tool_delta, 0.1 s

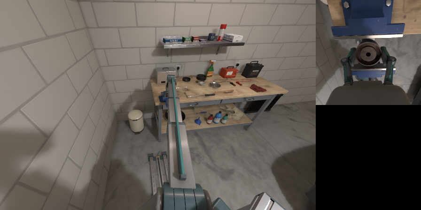R 113 680 1002, -3 98 21, 99 0 15, 64. Base. Camera 791, 0 63 78, 100 0 0

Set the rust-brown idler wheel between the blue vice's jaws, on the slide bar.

R496500518500500500484 B500500500
